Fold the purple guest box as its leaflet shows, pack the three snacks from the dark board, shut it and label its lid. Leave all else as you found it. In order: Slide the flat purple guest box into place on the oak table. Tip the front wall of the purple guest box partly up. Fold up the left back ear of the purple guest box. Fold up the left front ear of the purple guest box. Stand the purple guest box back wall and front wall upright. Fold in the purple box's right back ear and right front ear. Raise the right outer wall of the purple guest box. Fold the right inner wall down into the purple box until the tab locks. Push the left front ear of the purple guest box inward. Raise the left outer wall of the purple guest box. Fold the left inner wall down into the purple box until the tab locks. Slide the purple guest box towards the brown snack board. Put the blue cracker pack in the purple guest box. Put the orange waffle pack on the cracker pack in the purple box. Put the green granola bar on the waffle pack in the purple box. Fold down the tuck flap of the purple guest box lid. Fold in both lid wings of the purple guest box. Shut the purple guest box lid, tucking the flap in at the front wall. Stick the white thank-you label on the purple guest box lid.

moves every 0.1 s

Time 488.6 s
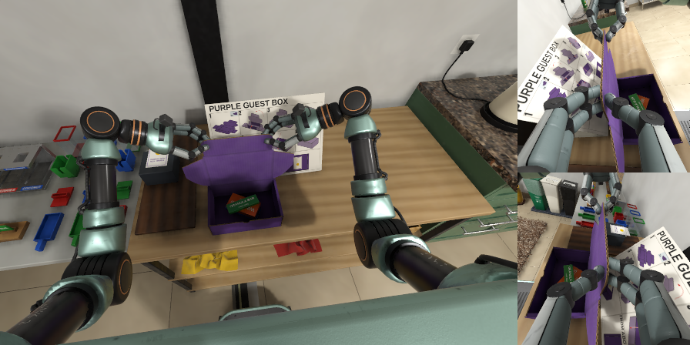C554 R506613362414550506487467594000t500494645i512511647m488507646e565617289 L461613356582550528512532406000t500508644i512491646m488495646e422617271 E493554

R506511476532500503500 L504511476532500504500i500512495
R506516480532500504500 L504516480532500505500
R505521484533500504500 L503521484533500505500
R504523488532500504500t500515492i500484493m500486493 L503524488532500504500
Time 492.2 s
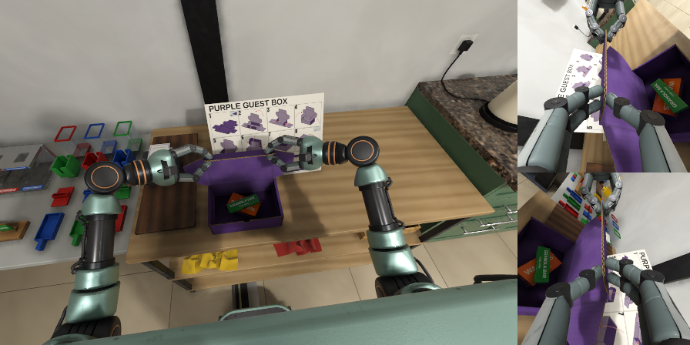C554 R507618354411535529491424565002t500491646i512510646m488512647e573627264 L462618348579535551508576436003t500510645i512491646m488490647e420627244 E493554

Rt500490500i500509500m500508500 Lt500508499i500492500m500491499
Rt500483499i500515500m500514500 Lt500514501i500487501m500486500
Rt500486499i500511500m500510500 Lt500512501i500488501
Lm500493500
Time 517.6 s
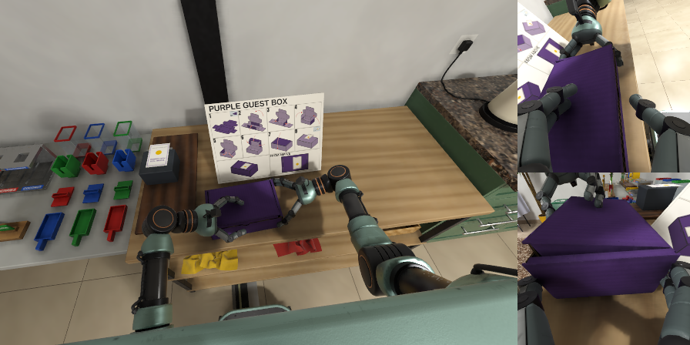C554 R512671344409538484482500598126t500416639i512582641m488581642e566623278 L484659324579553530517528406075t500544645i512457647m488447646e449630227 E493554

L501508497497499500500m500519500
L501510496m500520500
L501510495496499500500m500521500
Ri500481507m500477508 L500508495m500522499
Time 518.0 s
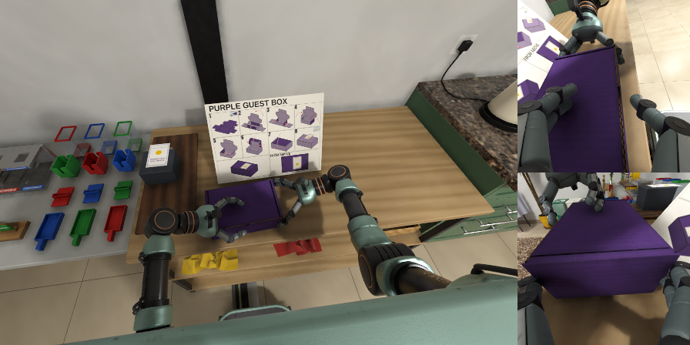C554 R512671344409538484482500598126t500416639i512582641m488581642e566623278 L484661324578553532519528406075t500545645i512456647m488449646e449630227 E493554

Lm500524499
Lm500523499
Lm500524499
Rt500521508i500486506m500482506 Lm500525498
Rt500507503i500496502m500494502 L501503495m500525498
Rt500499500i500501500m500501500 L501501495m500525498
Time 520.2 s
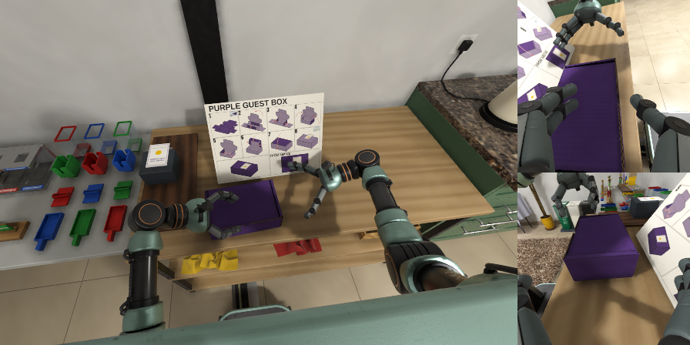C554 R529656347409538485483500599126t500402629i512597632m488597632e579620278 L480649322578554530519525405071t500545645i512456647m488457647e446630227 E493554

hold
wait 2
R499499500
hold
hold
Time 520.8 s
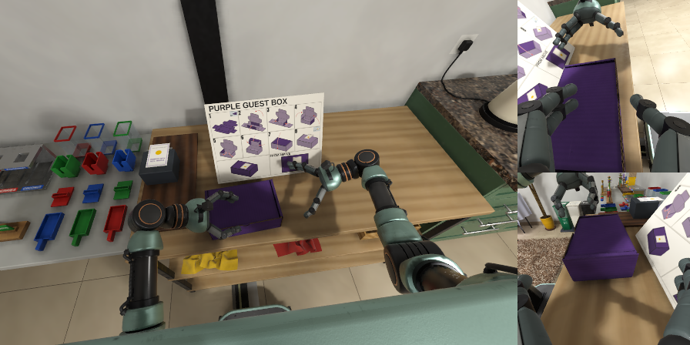C554 R529656348409538485483500599126t500402629i512597632m488597632e579620278 L480649322578554530519525405071t500545645i512456647m488457647e446630227 E493554

hold
E492498
E470491
E438482
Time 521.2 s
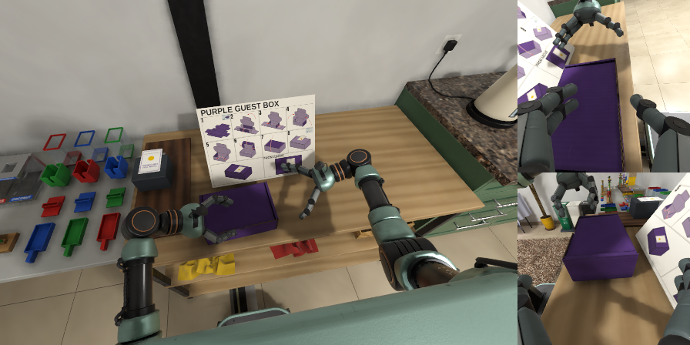C553 R521657349410538478477500597126t500402629i512597632m488597632e576620284 L474649320576554535525525406071t500545645i512456647m488457647e446631223 E489553

E405472
E379465
E364460
E363460
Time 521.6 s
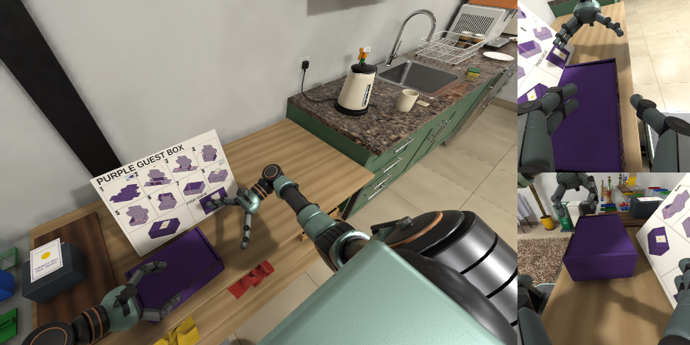C544 R461659343432538437432500573126t500402629i512597632m488597632e541623313 L435652295549554568568525431071t500545645i512456647m488457647e458633197 E460544

E376463
E402471
R501499499 E438482
L501499499
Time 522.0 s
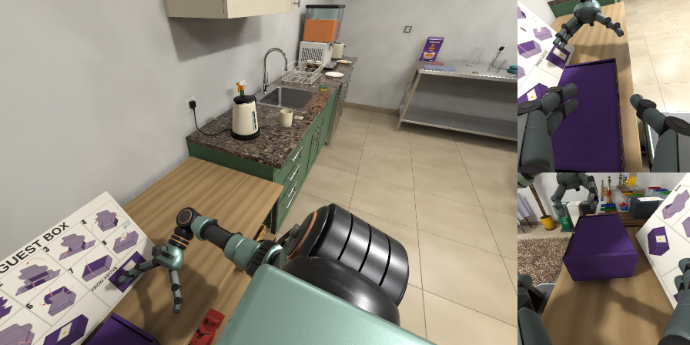C538 R420662318462538415409500541126t500402629i512597632m488597632e505625321 L414654263519554582590525463071t500545645i512456647m488457647e475636182 E436537

hold
hold
hold
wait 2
R500495508503508498500t500502502i500498501m500498501 L500496495499500500500
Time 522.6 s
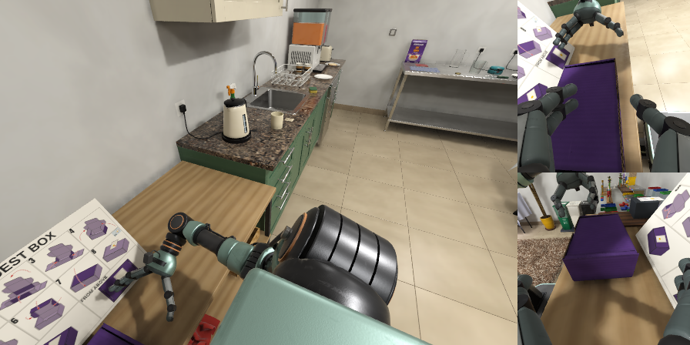C537 R418662316464538415408500538126t500402629i512597632m488597632e503625321 L414654261517554582591525465071t500545645i512456647m488457647e476636181 E435537

R500490517506517495500t500511509i500489507m500489507 L500492490498500500500
R500486521508522494500t500512510i500488508m500488508 L500491488498500500500
R500485522508523494500t500512509i500489507m500489507 L501491489498500500500
R499485524509524494500t500513508i500488507m500489507 L499491489497500500500
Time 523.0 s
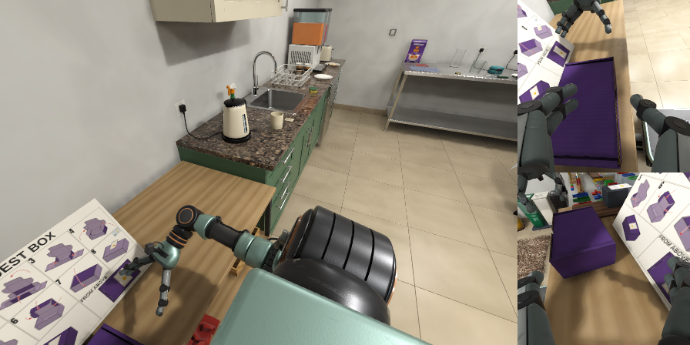C537 R417657325445550433423502564126t500413639i512586639m488587639e517626325 L413651257517557580591523465071t500545645i512456647m488457647e474636178 E435537

R498485526509524494500t500513507i500487508m500487508 L499492489497500500500
R498484528509525493500t500511505i500489506m500488506 L498490487497500499500
R498484529509525493500t500508502i500489503m500488503 L499488485496500499500
R498483529510525494500t500506501i500488501m500488501 L499487484496500500500
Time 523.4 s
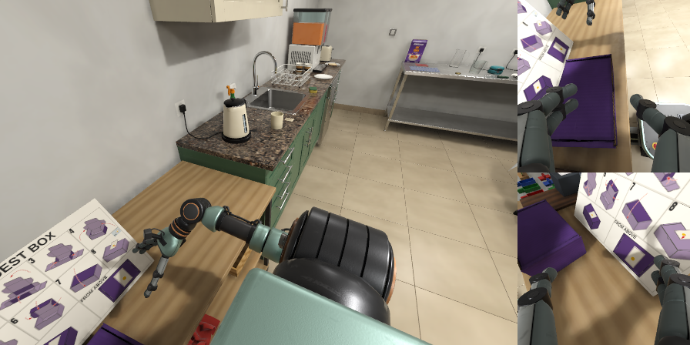C537 R415651339432564465452498588126t500427645i512573646m488572646e528623329 L413647252517561577591521463071t500545645i512456647m488457647e470636173 E435537

R499484530510525494500i500488500m500487500 L499488485496500500500
R499483532511525493500t500503500i500488500m500488500 L499488484496501500500
R499483533511525493500t500508500i500488500m500488500 L499488484496501500500
R499483533511525493500t500510500i500488500m500488500 L499488484496500500500
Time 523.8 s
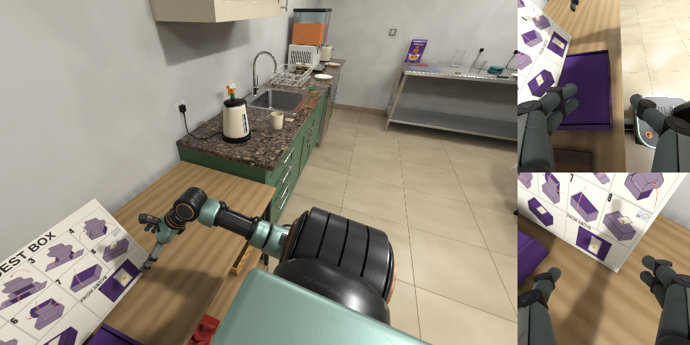C537 R415645354433574501486486598107t500433646i512557647m488557647e527622330 L412642245518566573591518462071t500545645i512456647m488457647e465635166 E435537

R499483534511525493500t500510500i500488500m500488500 L499487484496500499500
R499482536512525494500t500509499i500488500m500488500 L499486483496500499500
R500482536512524494500t500508499i500488500m500488500 L499487483496501500500
R502482536512524493500t500509500i500488500m500488500 L500488484496501500500
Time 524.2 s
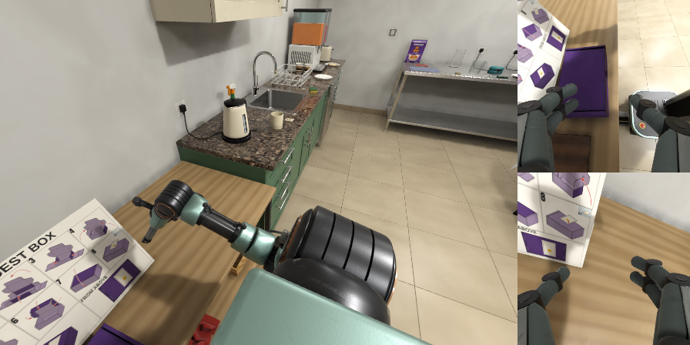C537 R415637371446576536519469593080t500446645i512543647m488542647e515625326 L411637238518570569591515460071t500545645i512456647m488457647e458633157 E435537

R502482539512526493500t500509500i500488500m500488500 L499488484496500500500
R503482539512526494500t500510500i500488500m500488500 L499488485497500500500
R503481537512524494500t500510500i500488500m500488500 L500489486497500499500
R504480538513524494500t500510500i500495500m500495500 L500489487497501499500
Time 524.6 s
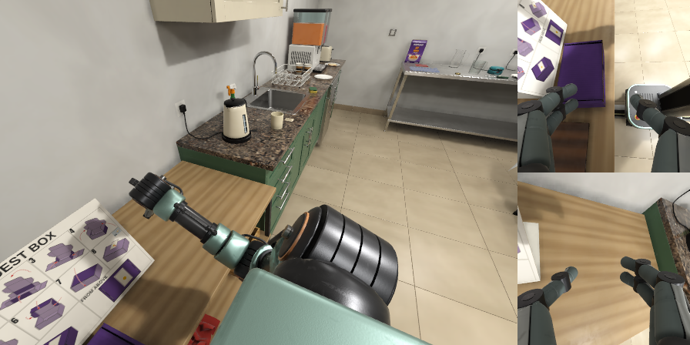C537 R416630386469572562545454576058t500455645i512531647m488530647e498623322 L411633232518574565591513460071t500545645i512456647m488457647e451628146 E435537

R506481538513524494500t500512500i500495500m500495500 L500489487497501500500
R507480538513525495500t500512500i500496500m500497500 L499489487496500500500
R509479538513525495500t500512500 L500489487496500500500
R511479536512524496500t500503499i500496499m500496499 L500491488497500500500
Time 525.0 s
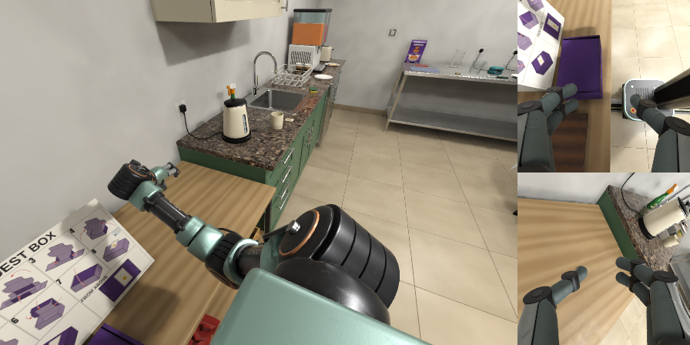C537 R420620406505558581565436541036t500471646i512524647m488524647e483616323 L410628226519577560590510459071t500545645i512456647m488457647e445621138 E435537

R513477537512525497500t500511497i500490498m500490498 L500492489498500500500
R515477534512524497500t500503500i500498500m500498500 L501492491498500500500
R517476532512523497500t500510498i500494499m500495499 L501492491498501500500
R518478526510519499500t500499501i500505501m500505501 L500492491498500500500
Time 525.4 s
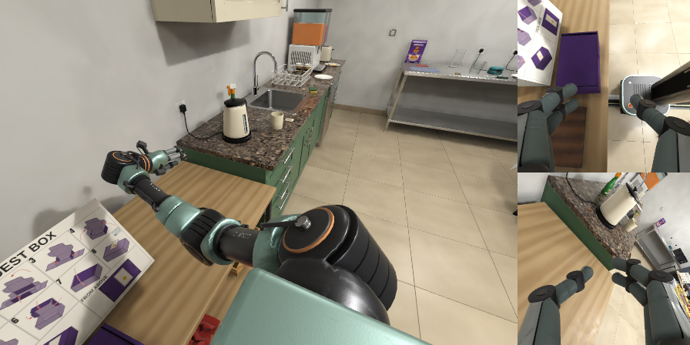C537 R427610421538542583570429504023t500478644i512518646m488518646e470600329 L410625222519580557590509458071t500545645i512456647m488457647e440614130 E435537

R516482519507515500500t500498501 L500493492498500499500
R511488510504509500500 L501495494
hold
hold
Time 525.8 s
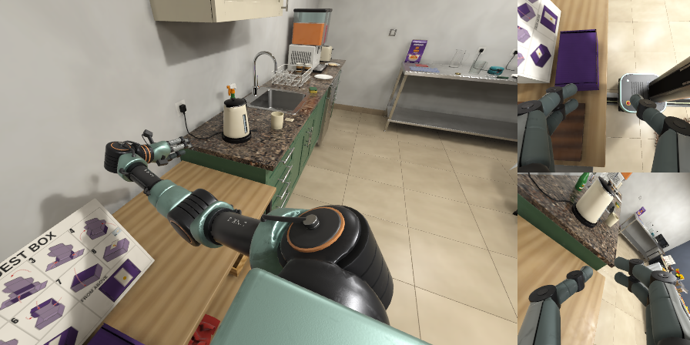C537 R431605426550536579570429488029t500476645i512522646m488522646e466591333 L410623220520580556590507458071t500545645i512456647m488457647e438609126 E435537

hold
R501500500500500500500
hold
L502499499
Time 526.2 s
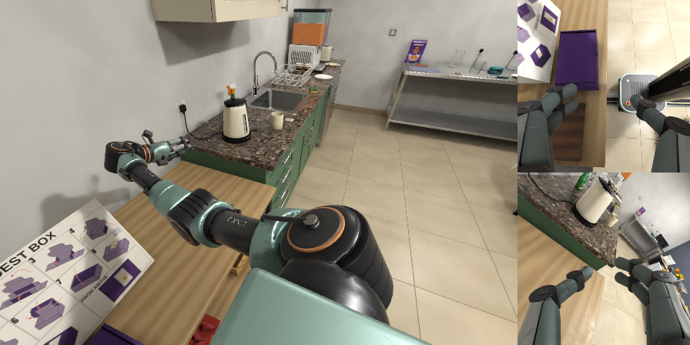C537 R431605426550536579570429488029t500476645i512522646m488523646e466591333 L410623220520580556590507458071t500545645i512456647m488457647e438609126 E435537

hold
hold
hold
B500501500
B501505501
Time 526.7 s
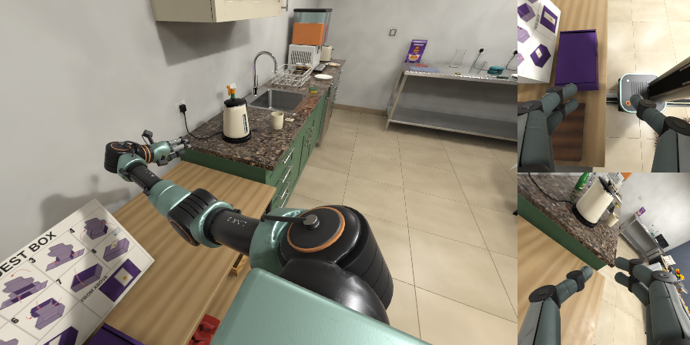C537 R431605426550536579570429488029t500476645i512522646m488523646e466591333 L410623219520580556590507458071t500545645i512456647m488457647e438608126 E435537

B502512503
B503519504
B504525505
B505530506
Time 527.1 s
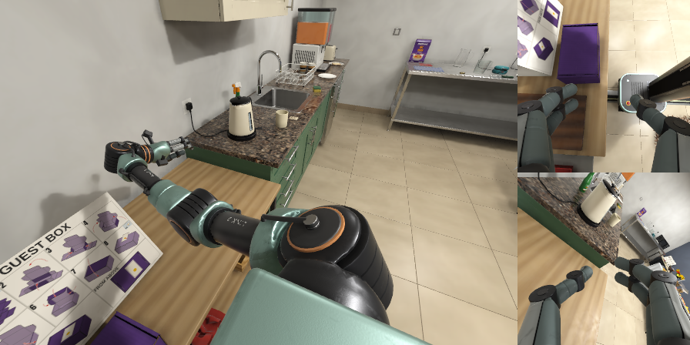C537 R431605426550536579570429488029t500476645i512522646m488523646e467591334 L410623219520580556590507458071t500545645i512456647m488457647e438608127 E435537

B506536507
B507541508
B508545510
B508549511
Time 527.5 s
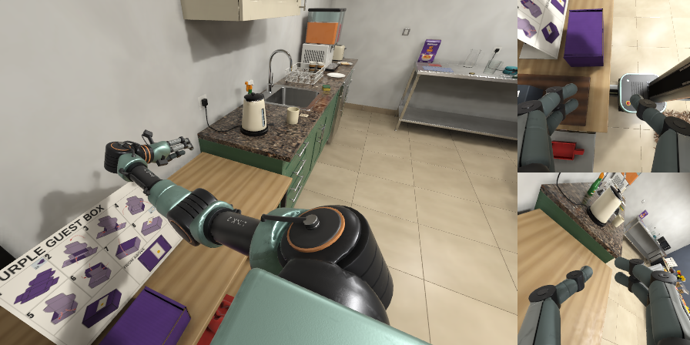C537 R431605426550536579570429489029t500476645i512522646m488523646e466591332 L410623219520580556590507458071t500545645i512456647m488457647e438608125 E435537

B509554511
B509559513
B510567514
B510568513
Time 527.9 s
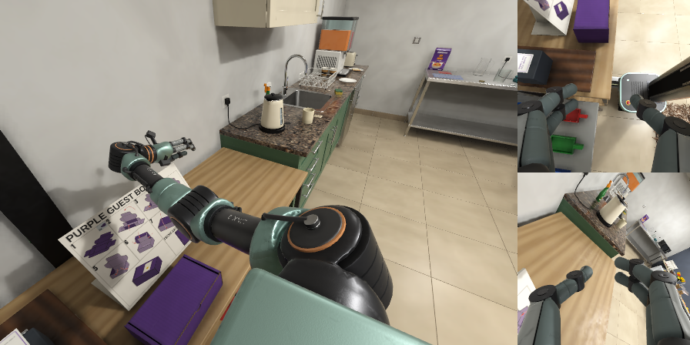C536 R433604431550535579569429488029t500476645i512523646m488523646e473591345 L413624224520580557591507458071t500545645i512456647m488457647e444613141 E435537

B511568514
L509499513 B511569515
L504502510 B511570515
L500503507500501500500 B511570515
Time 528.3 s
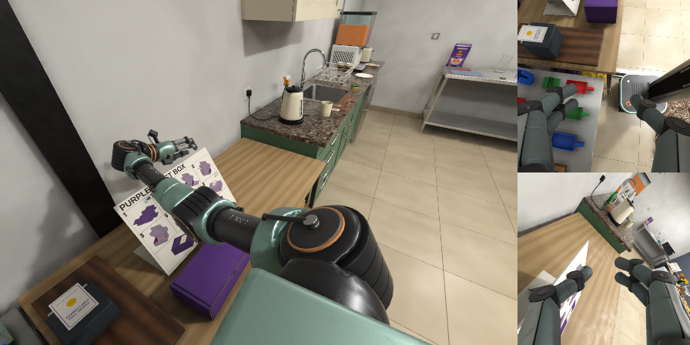C537 R435607430550537579570429489029t500476645i512523646m488523646e471591336 L413623223520580556591507458071t500545645i512456647m488457647e442615134 E435537

B511571515
L498501487 B511572515
L494502486 B511572515
L495501492 B511569515
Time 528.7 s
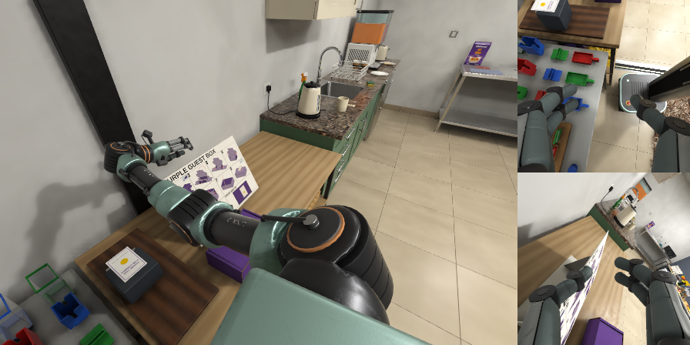C537 R431604427550536579570429488029t500476645i512523646m488523646e466591334 L410623220520580556590507457071t500545645i512456647m488457647e438609128 E435537

B512569515
B511565513
B510562513
B509560513
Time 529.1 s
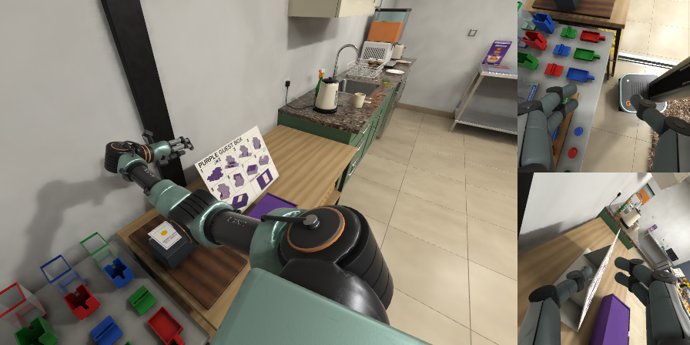C537 R431605426550536579570429488029t500476645i512523646m488523646e469591335 L410623219520580556590507457071t500545645i512456647m488457647e439608128 E435537

B509557512
L500500498 B508553511
B508548510
B507543509
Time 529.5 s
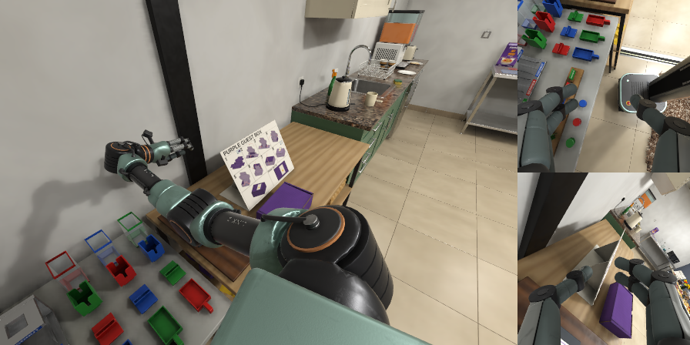C537 R431605427550536579570429488029t500476645i512523646m488523646e468591336 L410623220520580556590507457071t500545645i512456647m488457647e440608128 E435537

B507538508
B505532507
B504527506
B503522504
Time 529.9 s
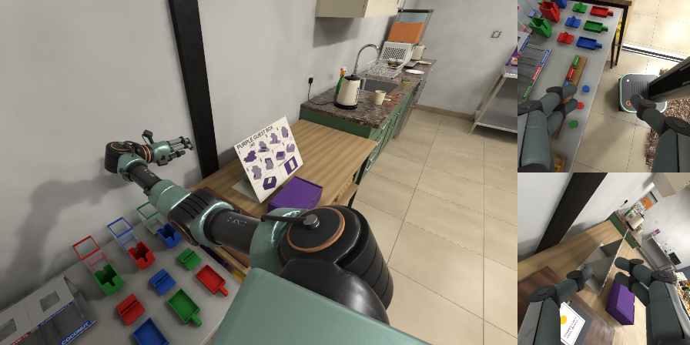C537 R431605427550536579570429488029t500476645i512523646m488523646e467591334 L410623220520580556590507457071t500545645i512456647m488457647e439608127 E435537

B503516503
B502509502
hold
hold
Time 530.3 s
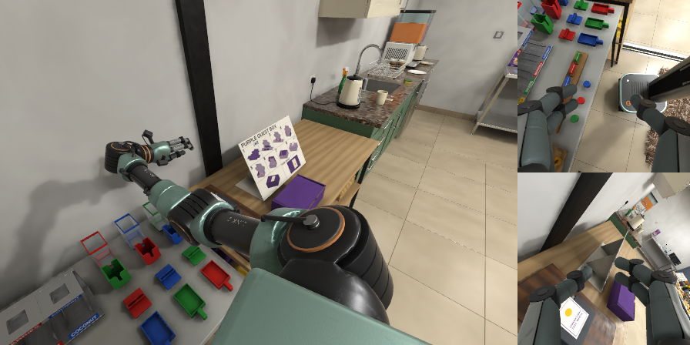C537 R431605427550536579570429488029t500476645i512523646m488523646e467591333 L410623220520580556590507457071t500545645i512456647m488457647e438608126 E435537

hold
hold
hold
hold
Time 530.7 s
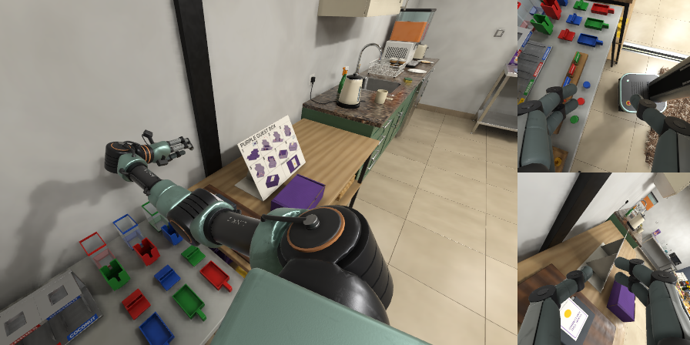C537 R431605426550536579570429488029t500476645i512523646m488523646e466591333 L410623219520580556590507457071t500545645i512456647m488457647e438608125 E435537

hold
hold
hold
hold
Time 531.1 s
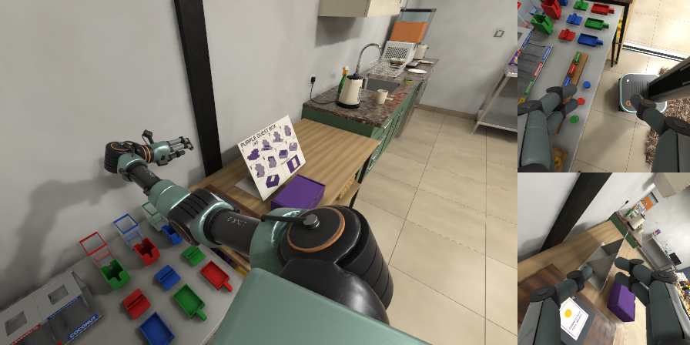C537 R431605426550536579570429488029t500476645i512523646m488523646e466591333 L410623219520580556590507457071t500545645i512456647m488457647e438608125 E435537

R502503499e499502500 L501503499e500506502
R501510499e499509500 L501510499e500513502
R501517499e499516500 L501517499e500520502
R501522500e499519500 L501522499e502524503
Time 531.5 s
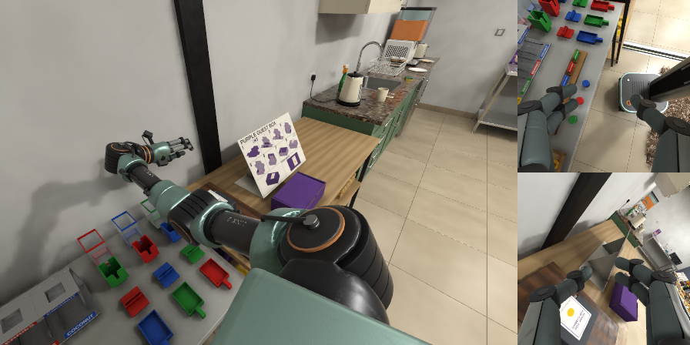C537 R431606426550536579570429488029t500476645i512523646m488523646e466590333 L410624219520580556590507457071t500545645i512456647m488457647e438607126 E435537

R501525500e499519500 L501526499e504526504
R502522499e499518500 L501522499e502524503
R502519499e499518500 L502520499e500523502
R501517499e499518500 L501518499e499522502
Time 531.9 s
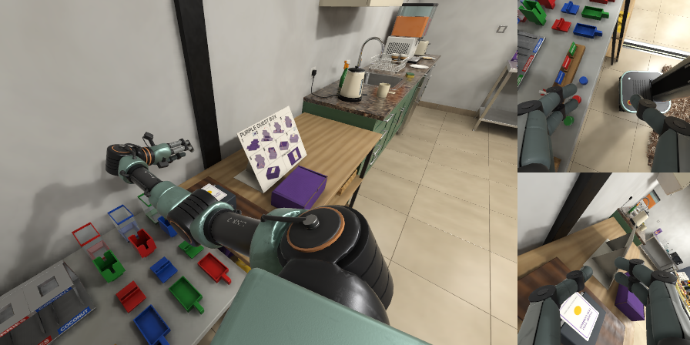C537 R431607426550536579570429488029t500476645i512523646m488523646e466590333 L410625219520580556590507457071t500545645i512456647m488457647e439608126 E435537

R501518499e499518500 L501518499e499522502
R501519499e499518500 L501519499e500522502
R502518500e499518500 L501519499e500522502
R502519500e499518500 L501519500e500522502
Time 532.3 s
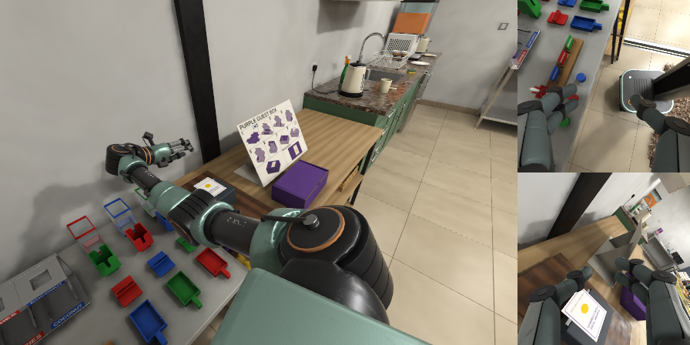C537 R431607426550536579570429488029t500476645i512523646m488523646e466590333 L410625219520580556590507457071t500545645i512456647m488457647e439608126 E435537

R502519499e499518500 L501518500e499522502
R501518499e499518500 L501518499e499521502
R501513499e498517500 L501514499e496518501
R501507499e498512501 L501508499e496513501
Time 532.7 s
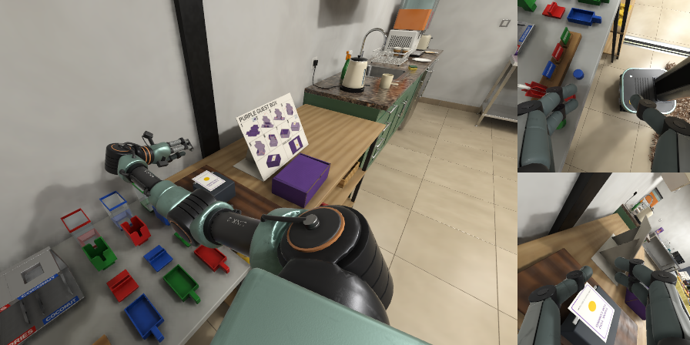C537 R431606426550536579570429488029t500476645i512523646m488523646e466591333 L410624219520580556590507457071t500545645i512456647m488457647e438609126 E435537

hold
hold
L502499499
hold
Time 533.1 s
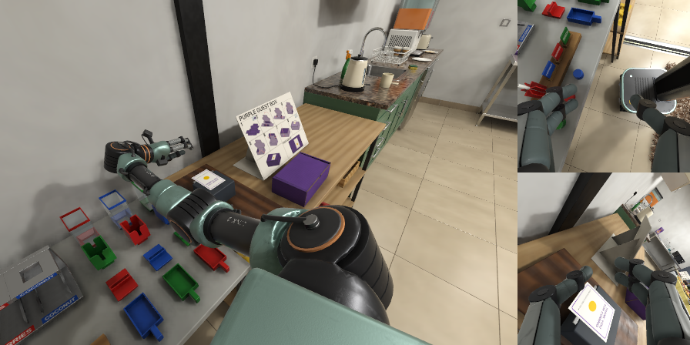C537 R431605426550536579570429488029t500476645i512523646m488523646e466591333 L410623219520580556590507457071t500545645i512456647m488457647e438608125 E435537

hold
R502509499
R503518497
R503521497
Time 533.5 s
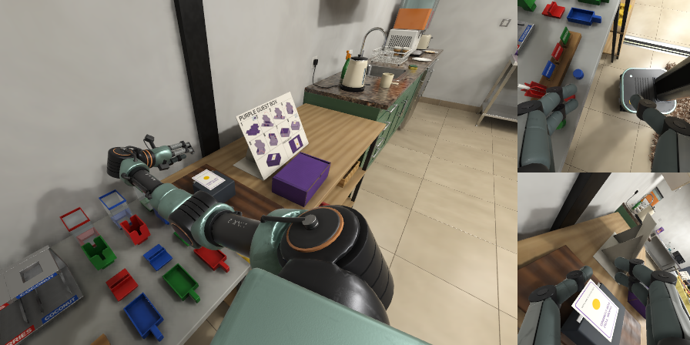C537 R432610426550536579570429488029t500476645i512523646m488523646e467592332 L410623219520580556590507457071t500545645i512456647m488457647e438608125 E435537

R503518497501499500500
R502510498
hold
hold
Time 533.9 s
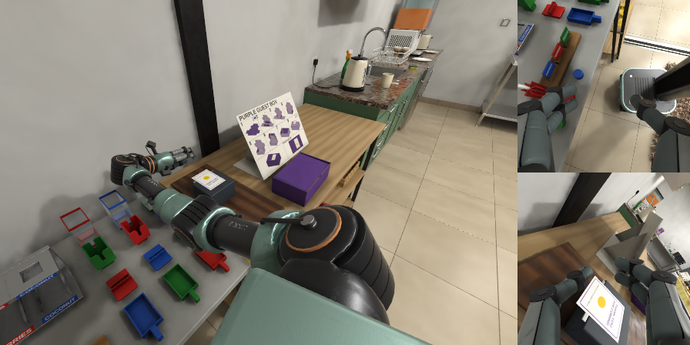C537 R432614425549535580570429488029t500476645i512523646m488523646e467595331 L410623219520580556590507457071t500545645i512456647m488457647e438608125 E435537

hold
R504508503
R507517507
R509522508
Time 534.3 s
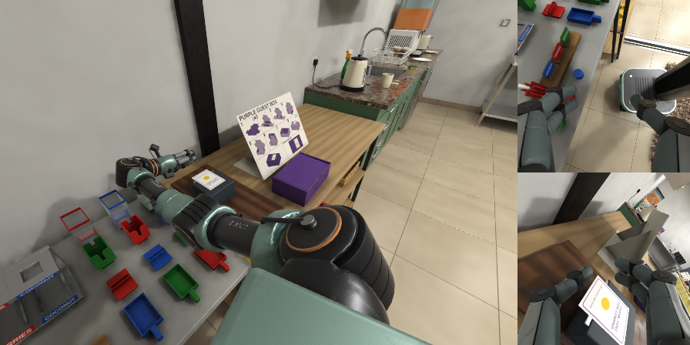C537 R433619427549535580570429488029t500476645i512523646m488523646e468595332 L410623219520580556590507457071t500545645i512456647m488457647e438608125 E435537

R509521508
R509520507
R508518505
R508517500
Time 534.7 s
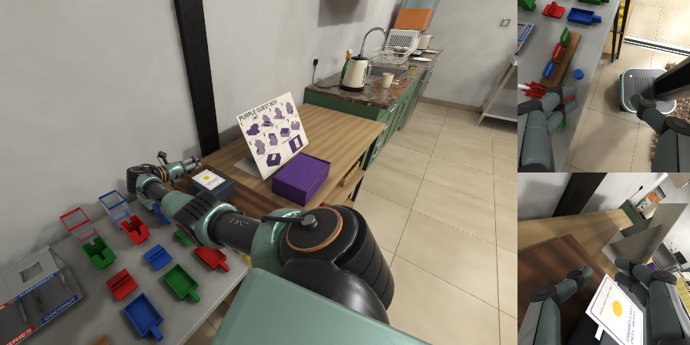C537 R436628430549535580570429488029t500476645i512523646m488523646e468593333 L410623219520580556590507457071t500545645i512456647m488457647e438608125 E435537

R508515496
R505509496
hold
hold
hold
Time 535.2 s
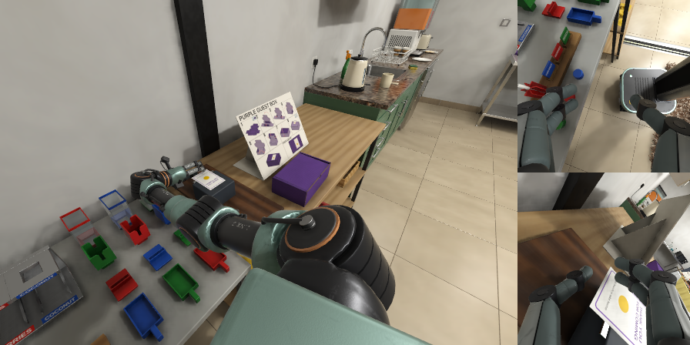C537 R438632429549535580570429488029t500476645i512523646m488523646e470596333 L410623219520580556590507457071t500545645i512456647m488457647e438608125 E435537

hold
hold
R502498499
hold
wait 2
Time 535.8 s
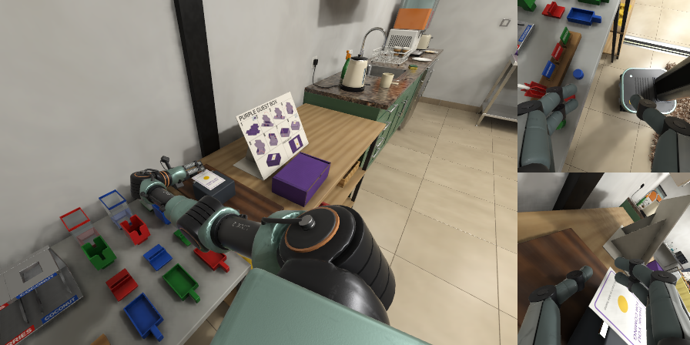C537 R438631429549535580570429488029t500476645i512523646m488523646e470597333 L410623219520580556590507457071t500545645i512456647m488457647e438608125 E435537

R509501494
R515503489
R517503488
R514500490
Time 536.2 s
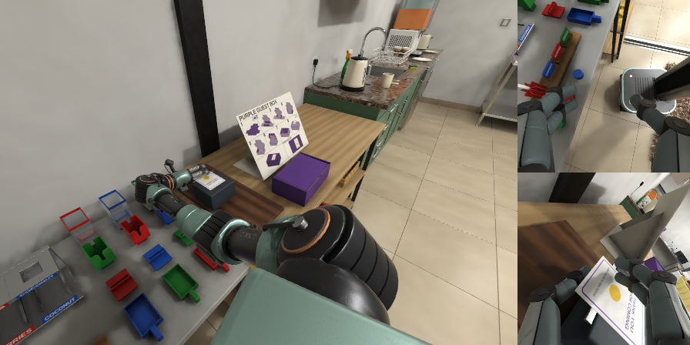C537 R443633425549535580570429489029t500476645i512523646m488523646e477606331 L410623219520580556590507457071t500545645i512456647m488457647e438608125 E435537

R508499494
hold
hold
hold
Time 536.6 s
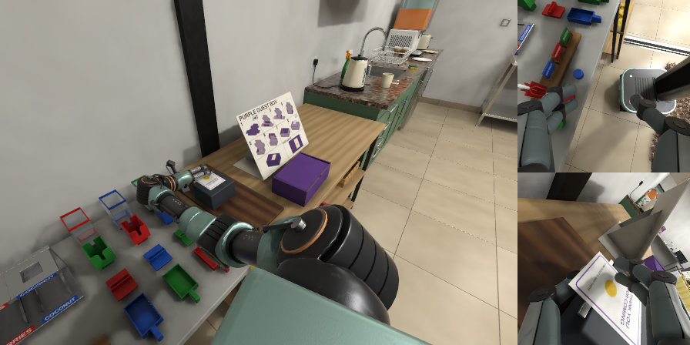C537 R444633424549535580570429488029t500476645i512523646m488523646e479608330 L410623219520580556590507457071t500545645i512456647m488457647e438608126 E435537

R499497499t500504500i500496500m500496500
R497495500t500505500i500495500
R496495500i500495500m500495500
R496495500t500505500i500495500m500495500
